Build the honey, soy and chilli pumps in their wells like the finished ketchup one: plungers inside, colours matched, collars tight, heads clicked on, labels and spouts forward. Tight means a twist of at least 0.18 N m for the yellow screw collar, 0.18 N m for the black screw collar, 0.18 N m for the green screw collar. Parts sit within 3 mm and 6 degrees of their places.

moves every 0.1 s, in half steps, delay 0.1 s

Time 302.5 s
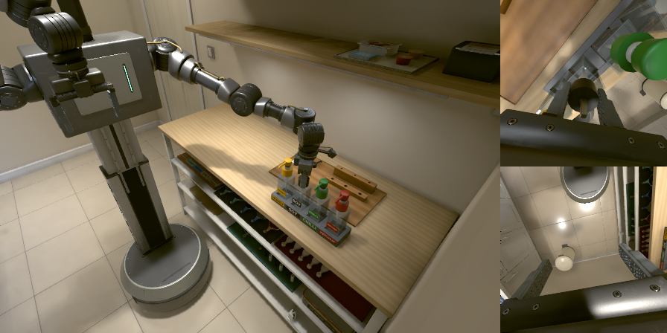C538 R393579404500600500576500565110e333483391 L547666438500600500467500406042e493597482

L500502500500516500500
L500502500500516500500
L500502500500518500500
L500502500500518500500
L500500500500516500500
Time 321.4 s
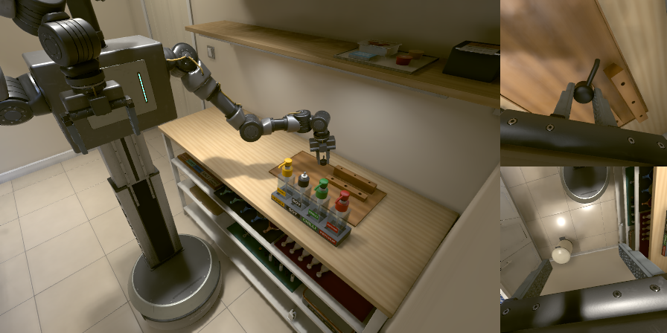C538 R414579380500600500576500565110e354483366 L582680487521597493598478500030e495637492

L514440393477434490500
L510442390477434492500
L510440390474434494500
L506442394474438496500
L504444400476442498500
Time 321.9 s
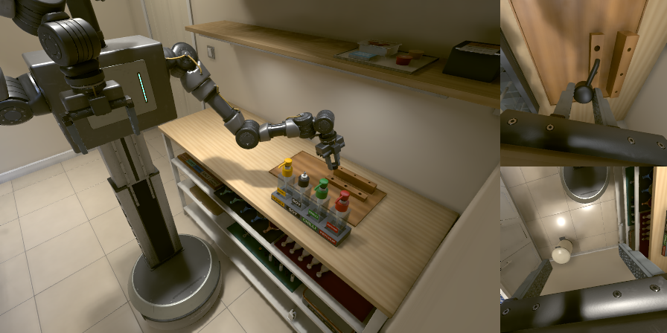C538 R414579380500600500576500565110e354483366 L586666461533594490580478556030e494635481

L500460424482456501500
L499480462490476499500
hold
hold
hold
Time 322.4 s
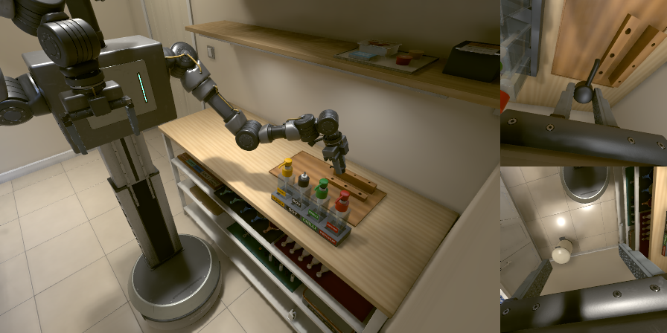C538 R414579380500600500576500565110e354483366 L586659448536592489563484576030e495633477

hold
hold
B496500500
B485500500
B470500500
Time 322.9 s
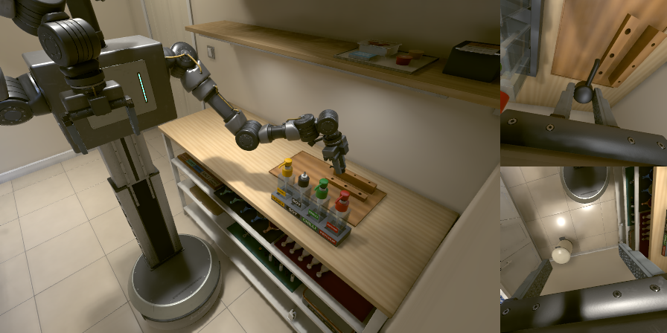C538 R414579380500600500576500565110e354483367 L585660448536593489563484576030e495634477

B456500500
B447500500
B443500500
L496494504 B445500500
B453500500
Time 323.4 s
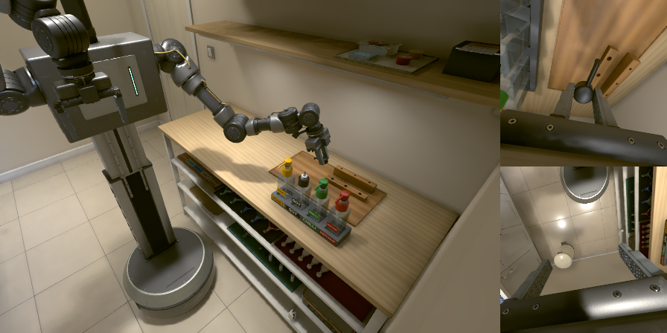C538 R398579398500600500576500565110e339483384 L570659467537592489563484576030e480633495

B465500499
B481500499
hold
hold
hold
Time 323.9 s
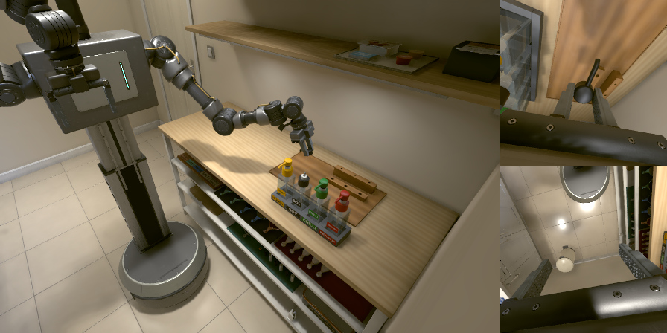C538 R388578411500600500576500565110e328483396 L560659478537592489563484576030e470634507

hold
hold
hold
hold
hold
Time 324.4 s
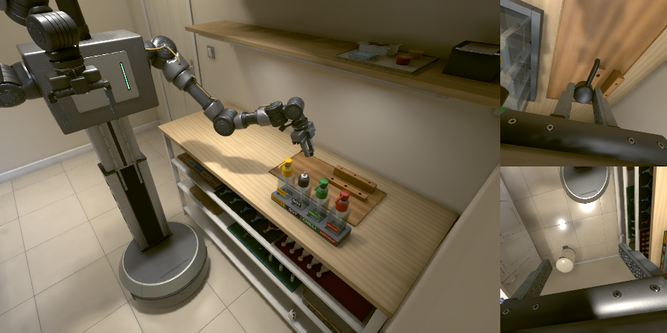C538 R388579410500600500576500565110e328483396 L560659478537592489563484576030e470633506

hold
L500496494494478504500
L501490490487456507500
L500482478485440513500
L499480464485434515500
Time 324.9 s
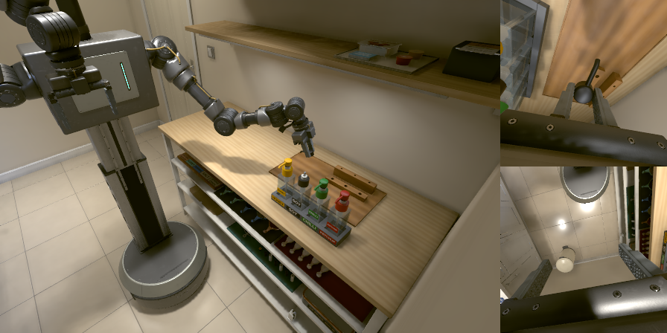C538 R389579409500600500576500565110e328483396 L560659477536593490552489584030e471632506

L496476450485432517500
L492474439487434519500
L485472433489436519500
L477472426489436519500
L472472424490436521500
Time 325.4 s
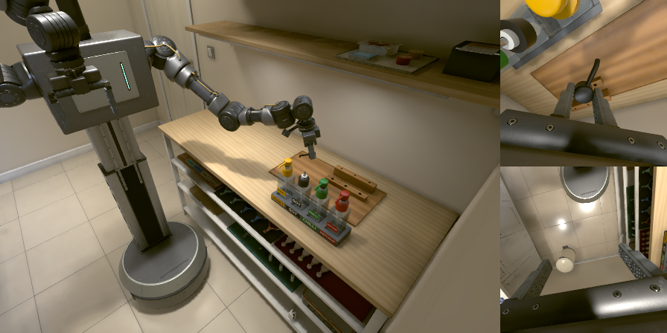C538 R389579409500600500576500565110e328483396 L559653464526597497500503600030e478621498

L468472421492438521500
L466476421495440520500
L464480423495440520500
L467486431497440518500
L472496446497444516500
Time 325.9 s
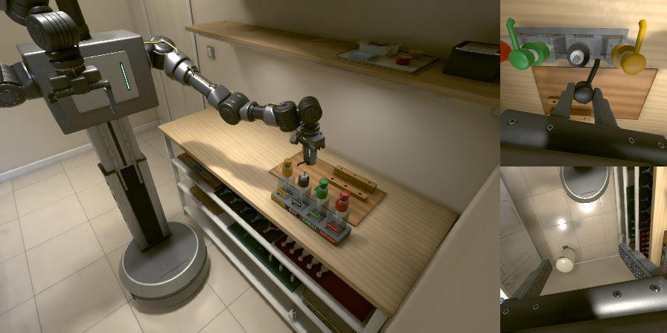C538 R388579409500600500576500565110e328483396 L551647444508600500443504582030e482601478

L481510464497452512500
L487518481497464508500
L494516494500478504500
hold
hold
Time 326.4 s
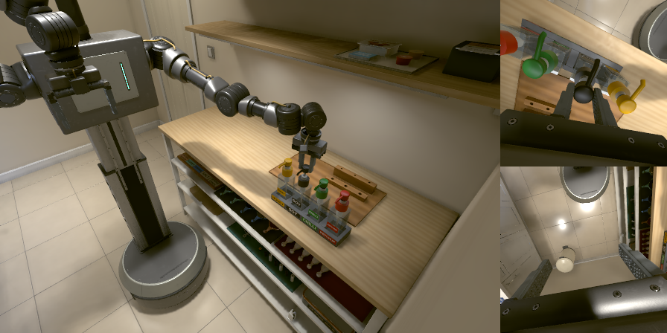C538 R388579409500600500576500565110e328483396 L547649437500600500421500561030e481593472

hold
hold
L500500500500502500500
L500502502500506500500
L500504502500510500500
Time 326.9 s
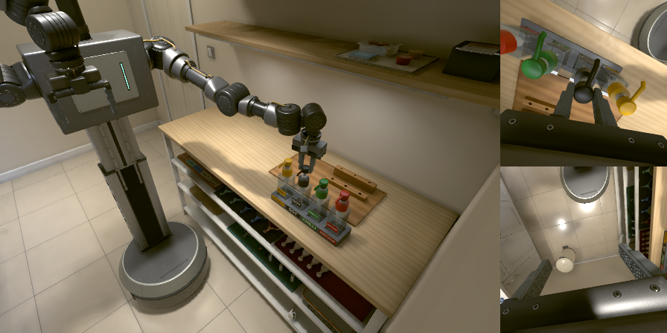C538 R388579409500600500576500565110e328483396 L547649437500600500421499561030e481592472

L498506504500510500500
L498506502500508500500
L498508502
L500508500
L500510500
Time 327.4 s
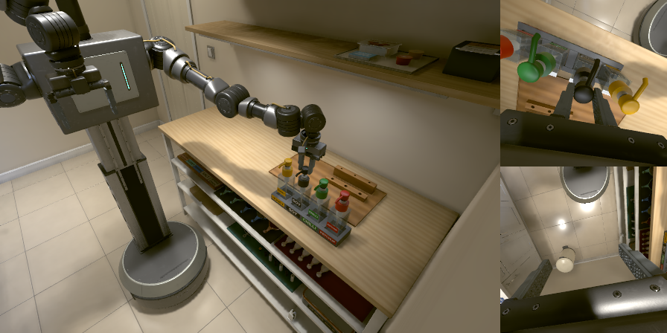C538 R388579409500600500576500565110e328483396 L547651438500600500425499566030e481595473

L500510500
L500510500
hold
L500502500
hold
hold
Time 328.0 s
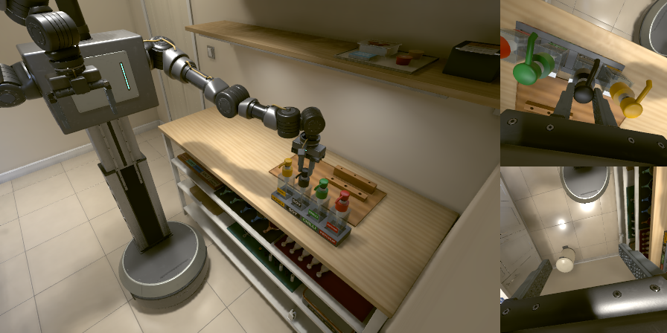C538 R388579409500600500576500565110e328483396 L547653438500600500425500566030e481595473

L500506500
L500510500
L498516500
L498522500
L500528500
L500532500
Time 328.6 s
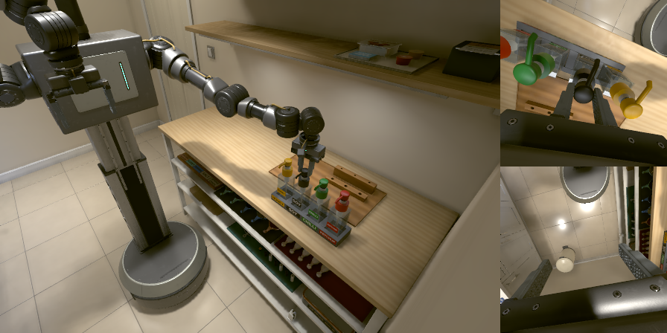C538 R388579410500600500576500565110e328483396 L547653438501600500425501566030e481594473

L500534502
L500536502
hold
hold
hold
L504512500502500502500
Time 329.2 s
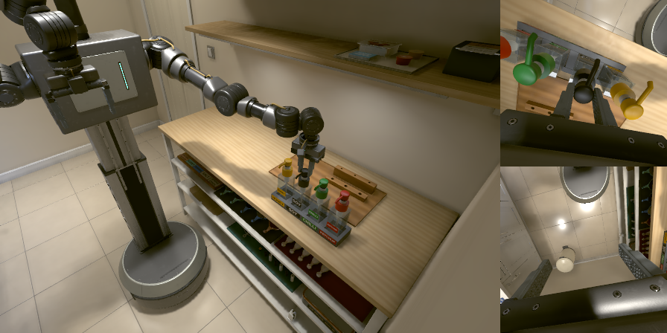C538 R387579410500600500576500565110e328483396 L547653438501600500425501566030e481594473

L500514500502500502513
L500516500
hold
hold
hold
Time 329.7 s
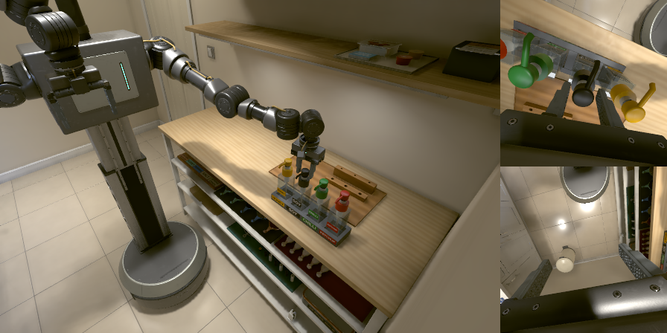C538 R388579409500600500576500565110e328483396 L547655438500600501425500566043e481595473

hold
L498492502500500500527
L498468500498502500500
L498442502494502498500
L494422502485504491500
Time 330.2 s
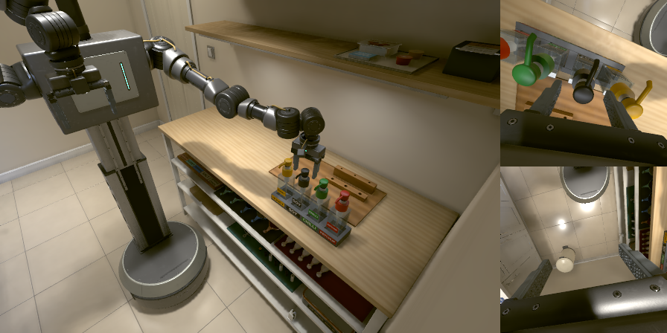C538 R388579409500600500576500565110e328483396 L547650438501600499425501566070e481596473

L482420505477506482500
L471428510474506476500
L460444519474502472500
L454458531476498470500e477600589
L447468538480496468500e469600592
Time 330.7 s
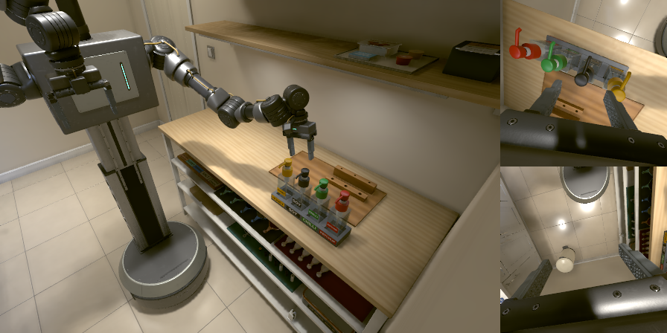C538 R388579409500600500576500565110e328483396 L540634441521595479430530565070e479616490

L442476548482494467500e469590598
L438482552482492467500e474572606
L434488551482494467500e476558611
L434494545486496471500
L443500534490498477500
